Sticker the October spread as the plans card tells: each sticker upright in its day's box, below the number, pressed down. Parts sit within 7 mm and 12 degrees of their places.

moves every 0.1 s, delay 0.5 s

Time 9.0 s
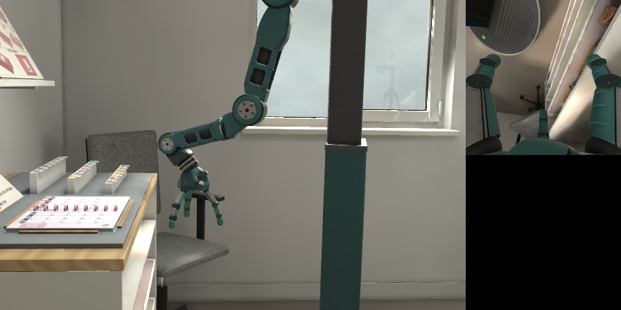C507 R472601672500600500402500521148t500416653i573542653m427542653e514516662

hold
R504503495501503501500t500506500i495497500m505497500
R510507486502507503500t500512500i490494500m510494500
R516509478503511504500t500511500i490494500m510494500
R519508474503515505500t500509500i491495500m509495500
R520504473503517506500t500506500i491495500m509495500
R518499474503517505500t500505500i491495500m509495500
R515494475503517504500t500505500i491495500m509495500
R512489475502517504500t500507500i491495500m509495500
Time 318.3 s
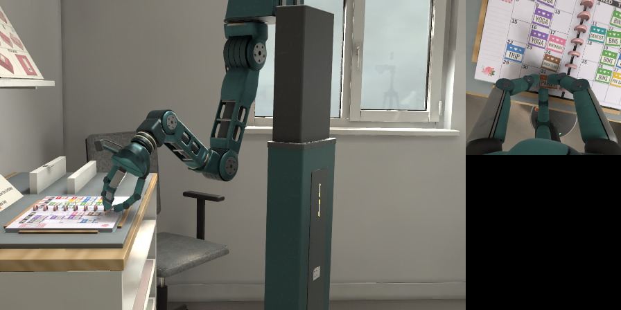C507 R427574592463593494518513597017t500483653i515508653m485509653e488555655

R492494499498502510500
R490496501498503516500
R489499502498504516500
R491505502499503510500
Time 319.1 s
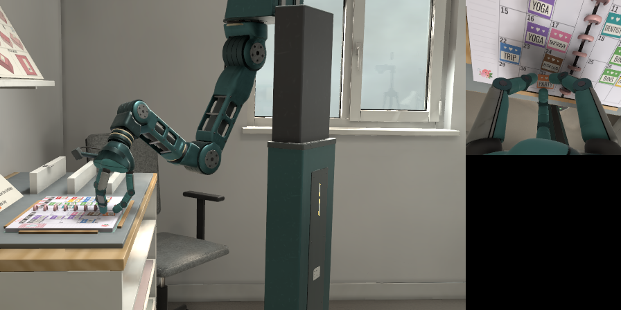C507 R423574593478598498523507597025t500479653i517510653m482510653e482552651

R500489501m495503503
R502473504500500500500t500498499i502501499m493504503
R506463509498502503500t500492500i507504500m491505501
R512462515498504507500t500487500i512507500m489506500
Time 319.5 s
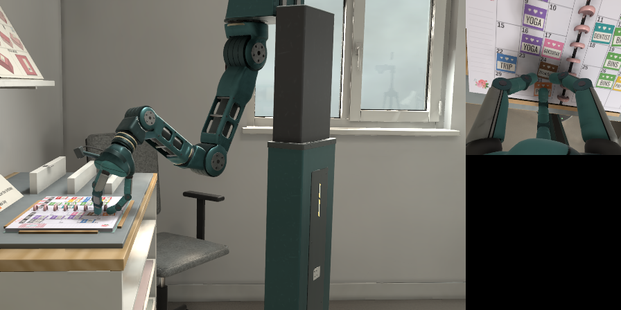C507 R422575593472596498525510596023t500479653i518510653m485509651e483553652

R519465521497506511500t500484500i515508500m487508499
R521469525496508513500t500483500i516509500m486508500
R521473526496508513500t500486500i514508500m487508500
R519476523496507512500i509505500
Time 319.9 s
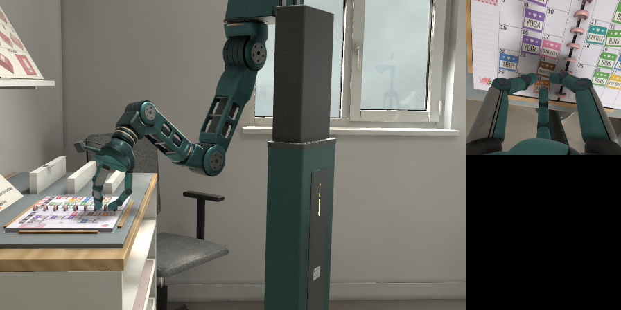C507 R422568594472596497525510596028t500478652i518511652m480512653e482552651

R514482518497506509500
R509488512499504506500
R505494506500502503500
hold
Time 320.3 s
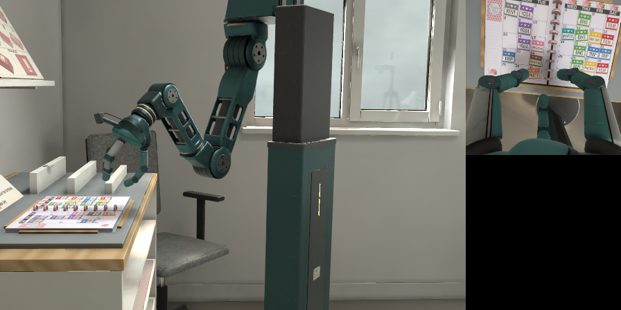C507 R429553603456590496532520593066t500458653i535520653m465520653e490556656

hold
hold
hold
hold
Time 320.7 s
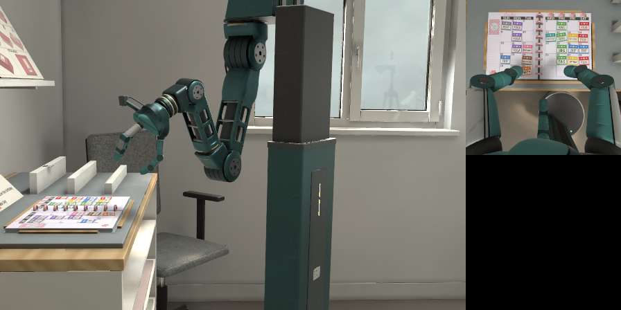C507 R435546610445583496535528589079t500452653i541524653m458524653e495558659

hold
hold
hold
hold
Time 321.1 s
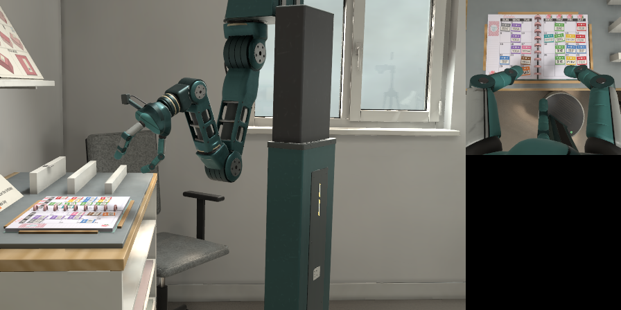C507 R435546610444583496536528589079t500452653i542524653m458524653e495558658

hold
hold
hold
hold
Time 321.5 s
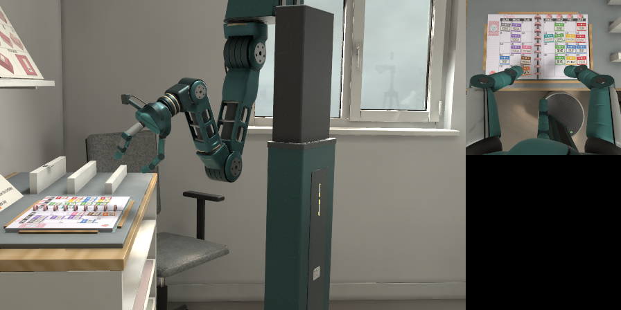C507 R435546610445583496536528589079t500452653i542524653m458524653e495558658

done
